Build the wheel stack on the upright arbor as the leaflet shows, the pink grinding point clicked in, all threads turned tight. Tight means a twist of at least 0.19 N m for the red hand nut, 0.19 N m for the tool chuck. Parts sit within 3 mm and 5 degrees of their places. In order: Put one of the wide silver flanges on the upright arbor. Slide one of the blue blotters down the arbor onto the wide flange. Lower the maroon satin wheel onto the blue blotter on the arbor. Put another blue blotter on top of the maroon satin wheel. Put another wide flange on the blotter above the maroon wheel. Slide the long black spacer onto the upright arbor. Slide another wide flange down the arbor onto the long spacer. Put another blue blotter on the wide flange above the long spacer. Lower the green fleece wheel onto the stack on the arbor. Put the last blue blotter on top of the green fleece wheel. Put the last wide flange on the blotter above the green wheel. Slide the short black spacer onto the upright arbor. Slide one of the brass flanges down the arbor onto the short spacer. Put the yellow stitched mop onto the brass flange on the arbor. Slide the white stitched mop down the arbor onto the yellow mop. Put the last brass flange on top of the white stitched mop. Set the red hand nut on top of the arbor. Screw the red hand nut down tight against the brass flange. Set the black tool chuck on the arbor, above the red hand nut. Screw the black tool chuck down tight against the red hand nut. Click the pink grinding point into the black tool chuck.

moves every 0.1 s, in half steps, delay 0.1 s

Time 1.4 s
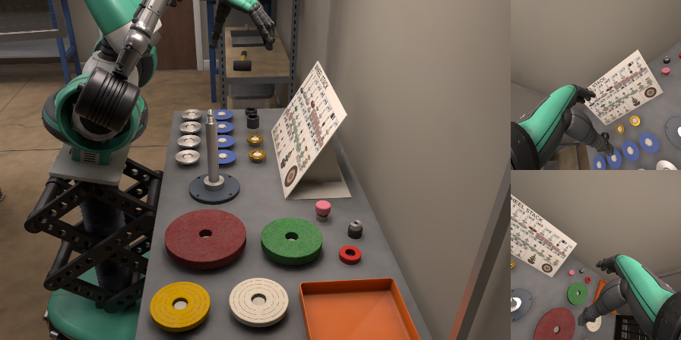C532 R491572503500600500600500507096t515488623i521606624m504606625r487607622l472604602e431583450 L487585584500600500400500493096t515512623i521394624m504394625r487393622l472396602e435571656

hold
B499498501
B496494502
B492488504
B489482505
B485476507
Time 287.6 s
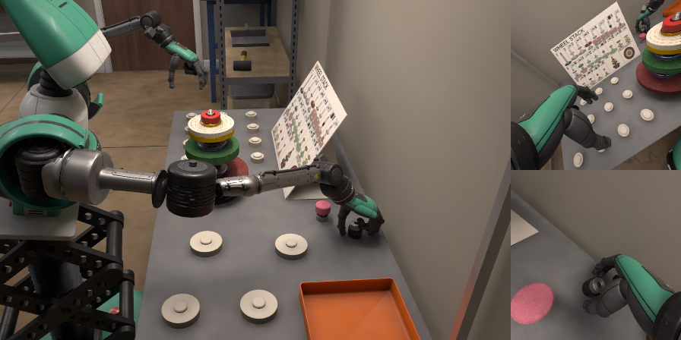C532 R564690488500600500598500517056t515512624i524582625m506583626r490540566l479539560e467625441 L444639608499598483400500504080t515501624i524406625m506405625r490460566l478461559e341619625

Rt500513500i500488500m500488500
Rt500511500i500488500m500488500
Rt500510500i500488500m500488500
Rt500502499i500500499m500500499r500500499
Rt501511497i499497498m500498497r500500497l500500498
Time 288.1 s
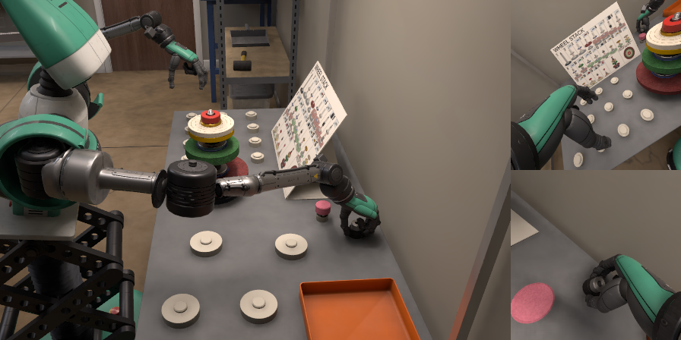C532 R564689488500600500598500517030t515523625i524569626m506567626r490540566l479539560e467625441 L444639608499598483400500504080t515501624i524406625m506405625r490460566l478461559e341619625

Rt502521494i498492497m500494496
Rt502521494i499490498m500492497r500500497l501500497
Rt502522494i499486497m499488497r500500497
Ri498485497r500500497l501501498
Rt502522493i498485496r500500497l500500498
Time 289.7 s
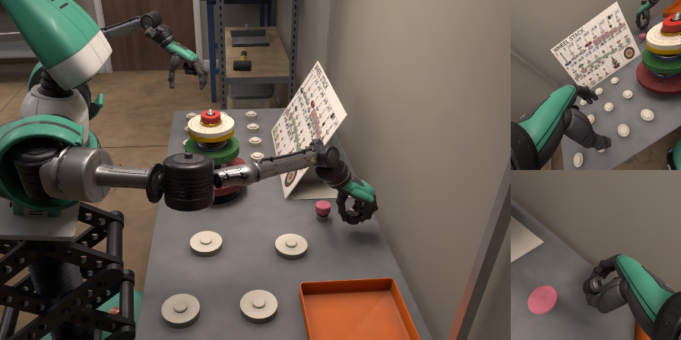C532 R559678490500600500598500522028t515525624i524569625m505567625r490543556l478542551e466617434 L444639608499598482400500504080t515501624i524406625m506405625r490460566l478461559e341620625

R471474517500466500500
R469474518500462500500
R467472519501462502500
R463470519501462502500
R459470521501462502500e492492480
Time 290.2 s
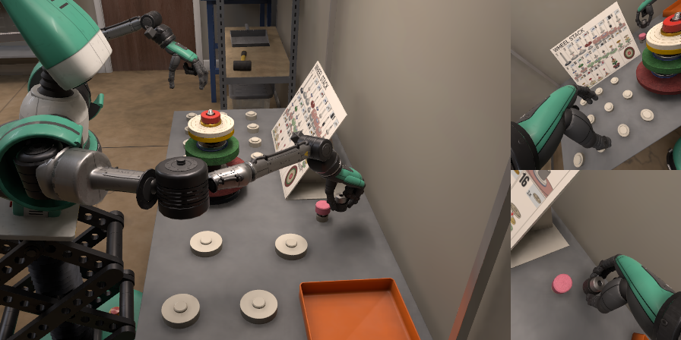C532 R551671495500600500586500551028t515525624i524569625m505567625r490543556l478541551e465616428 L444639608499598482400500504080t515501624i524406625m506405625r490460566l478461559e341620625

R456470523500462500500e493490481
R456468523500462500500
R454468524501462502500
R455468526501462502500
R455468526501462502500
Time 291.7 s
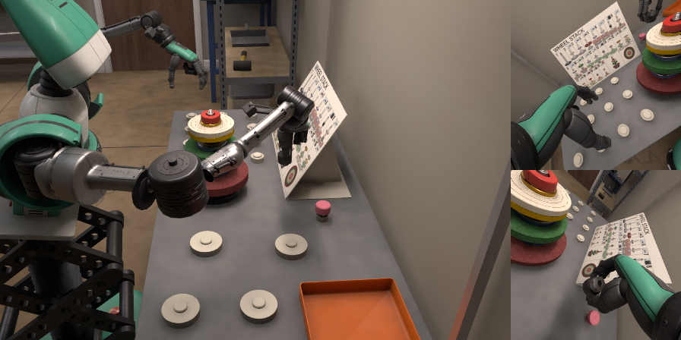C532 R515648514500600500499500600028t515525624i524569625m505567625r490543556l478541551e465613428 L444639608499598483400500504080t515501624i524406625m506405625r490460566l478461559e341619625

R455468526500462500500
R455468526498462501500
R455468526498460501500
R454466524500460500500
R454468524500462500500e505484531
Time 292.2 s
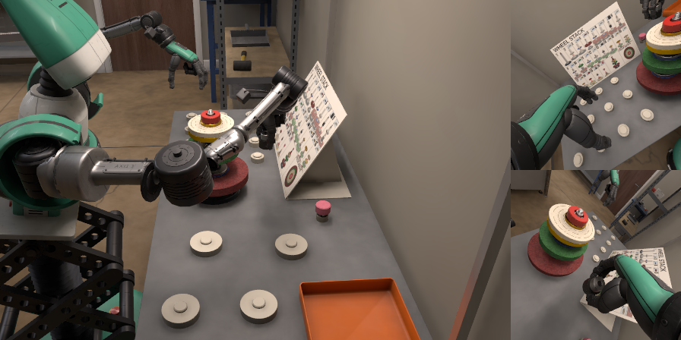C532 R504640521500600500464500593028t515525624i524569625m507567625r490543556l478541551e466611436 L444639608499598483400500504080t515501624i524406625m506405625r490460566l478461559e341619625

R452468525501462502500e504482534
R455468526501462502500
R455466526500462500500
R454468524500462500500
R454468524500462500500
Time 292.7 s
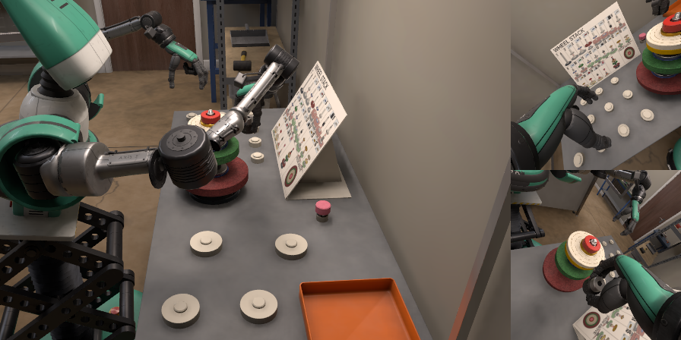C532 R492632527500600500434500575028t515525624i524569625m507567625r490543556l478541551e467608446 L444639608499598483400500504080t515501624i524406625m506405625r490460566l478461559e341620625

R456468525500462500500
R458470524498464501500t504524493
R457472522498464501500e493482544
R461474520500462500500e492480545
R464476518500462500500e490484546
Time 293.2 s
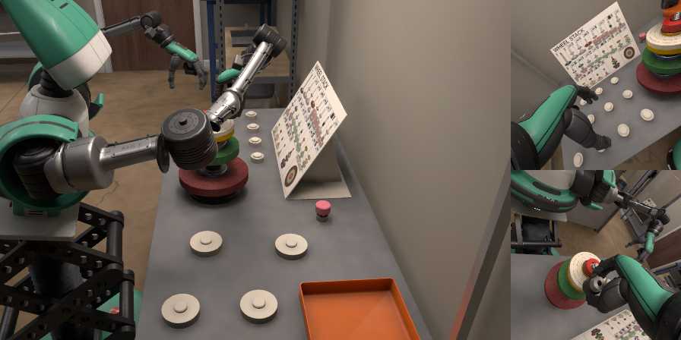C532 R482625533500600500415500552028t516525624i524569625m507567625r490543556l478541551e466605455 L444639608499598483400500504080t515501624i524406625m506405625r490460566l478461559e341620625

R468476516500462500500e488488547
R468480516500464500500e489486548
R469480518500472500500
R466482517500480500500
R472496515498488501500
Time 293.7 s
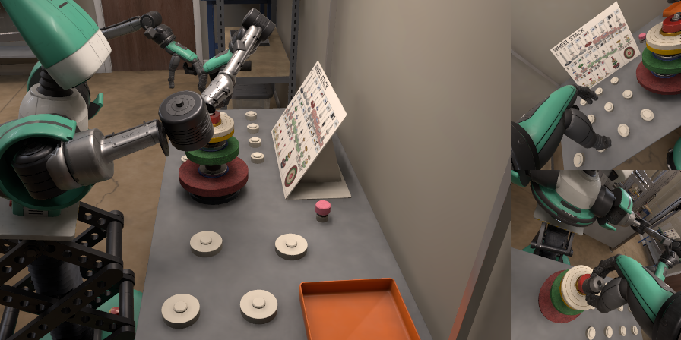C532 R473620537500600500403500523028t516525624i524569625m507567625r490543556l478541551e464601467 L444639608499598483400500504080t515501624i524406625m506405625r490460566l478461559e341619625

R480510508
R491518505500500500500
R498518501
R500512500
hold
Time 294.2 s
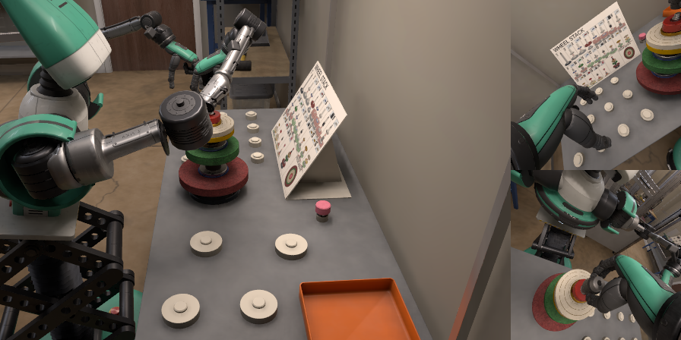C532 R469623540500600500402500517028t516525624i524569625m507567625r490543556l478541551e464603468 L444639608499598483400500504080t515501624i524406625m506405625r490460566l478461559e341619625

hold
hold
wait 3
R500504500
R500508500
R500510500
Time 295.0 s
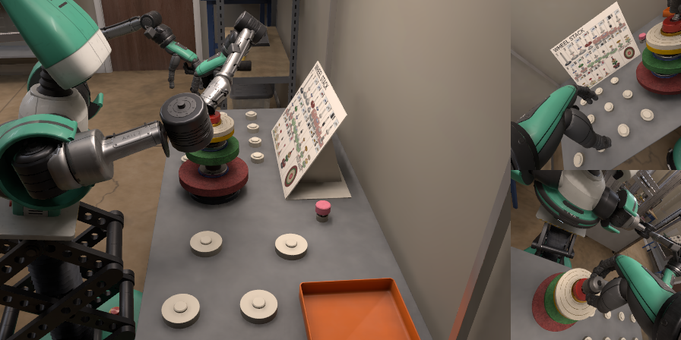C532 R469624540500600500402500517028t516525624i524569625m507567625r490543556l478541551e464603468 L444639608499598483400500504080t515501624i524406625m506405625r490460566l478461559e341619625

R500508500
R500506500
R502502499
R500502500
R497502499
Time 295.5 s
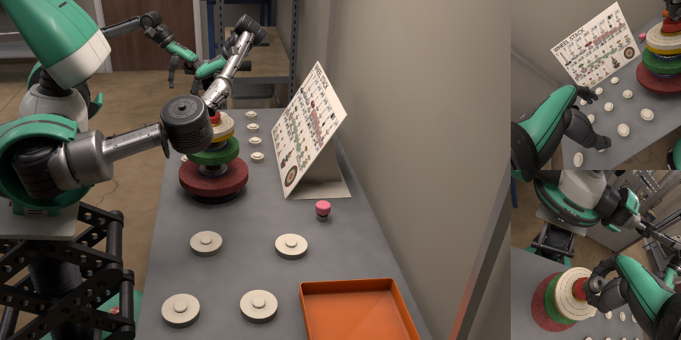C532 R469625540500600500402500517028t515526624i524569625m507567625r490543556l478541551e464604468 L444639608499598482400500504080t515501624i524406625m506405625r490460566l478461559e341619625

R498502496
hold
hold
R501502497500508500500
R501502497500546500500e511498452
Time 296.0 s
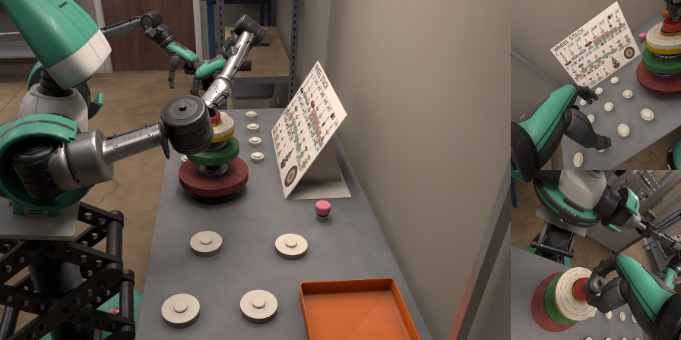C532 R469625540500600500402500518028t515525624i524569625m507567625r490543556l478541551e464604468 L444639608499598482400500504080t515501624i524406625m506405625r490460566l478461559e341619625

R501502497500590500500
R501502497500612500500e510496385
R499502498500616500500
R499502498500618500500e487470396
R498502501501618502500
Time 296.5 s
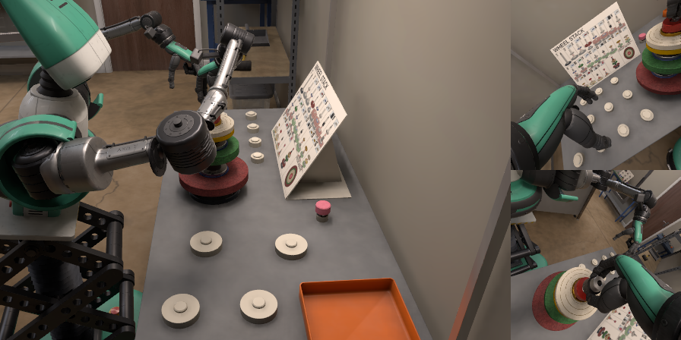C532 R469625540501600499456501590028t515525624i524569625m507567625r490543556l478541551e465601442 L444639608499598482400500504080t515501624i524406625m506405625r490460566l478461559e341619624

R498502501503616501500e471444434
R496502502502612499500
R496502502502612499500t504525492m499492498e460420484
R497502504502612499500
R497502504502612499500e457416540
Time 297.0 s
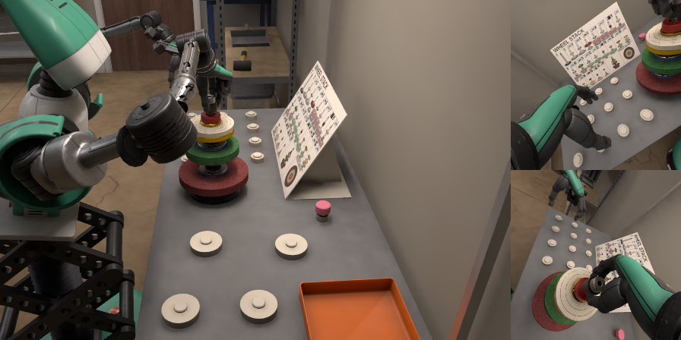C532 R469625539499600500544501590028t514525624i524568625m506566625r490543556l478541551e459588432 L444639607499598483400500504080t515501624i524406625m506405625r490460566l478461559e341619625

R498500505500616500500
R499500507499618498500e457428587
R499500507499618498500
R499500507499616498500t508526492e474474608
R501500506499614498500
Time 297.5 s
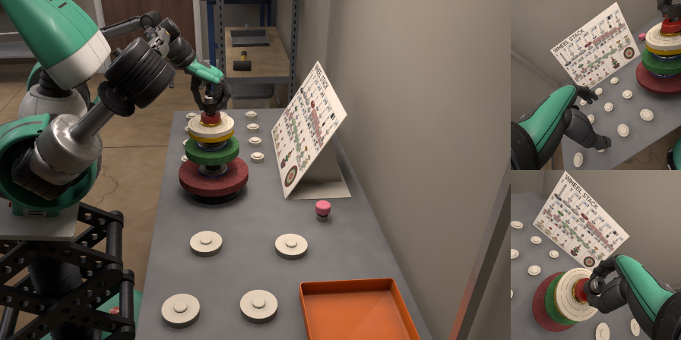C532 R469626539499600500600501508028t512524624i524567625m506567625r490543556l478541551e448569449 L444639607499598483400500504080t515501624i524406625m506405625r490460566l478461559e341619625

R501494506499580498500
R501484506499536498500
R501484506
Rt510526491i498487496m500491496
hold
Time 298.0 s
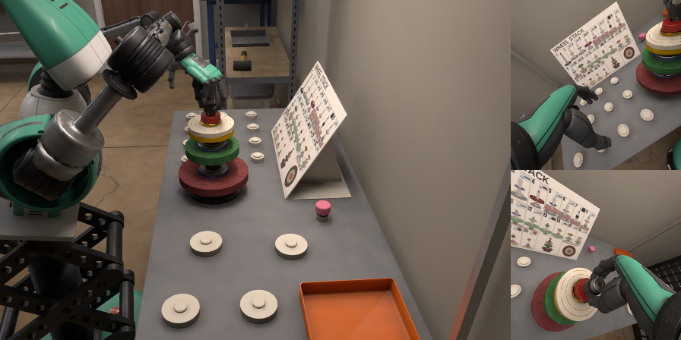C532 R469625539499600499593500463028t513525624i524568625m506567626r490543556l478541551e445568464 L444639607499598483400500504080t515501624i524406625m506405625r490460566l478461559e341620625

R501486506
Rt508522493i498488497m500492497
R502492504t503509498i499495499m500497499
R501498502502498499500t499500500i501500500m500501500
R501500502502462499500t500499500i500501500
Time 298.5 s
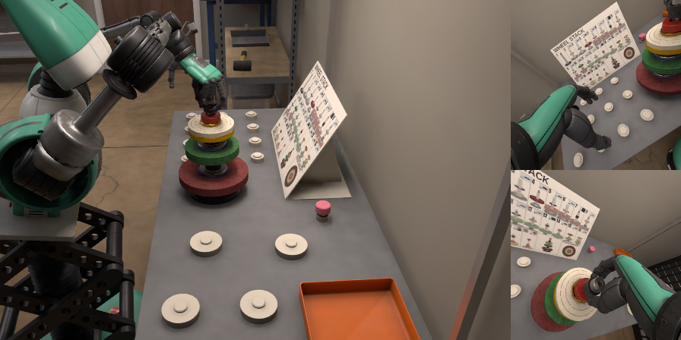C532 R468625539500600499593500463030t513523624i524569625m506568626r490543556l478541551e445568463 L444639608499598483400500504080t515501624i524406625m506405625r490460566l478461559e341620625

R501500502503418501500t500499500i500502500m500502500
R500500500501392502500t500498500i500502500m500502500e532524400
R501498497500384500500t500496500i500504500m500504500
R499498498500384500500t501493500i500506500m500507500r500499502l500499501e536554403
R500500500501384502500t501496500i500504500m501506499r500498506l500498505
